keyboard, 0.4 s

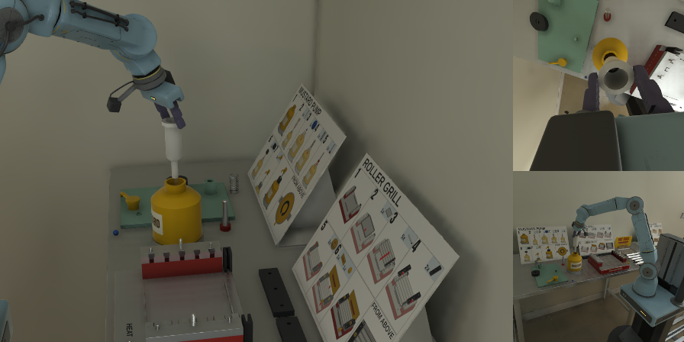R -191 480 1410, 29 93 24, 65 -1 -76, 45. Base. Camera 784, 0 39 92, 100 -1 0

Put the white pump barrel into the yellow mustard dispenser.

> d1 f24 w1 x9
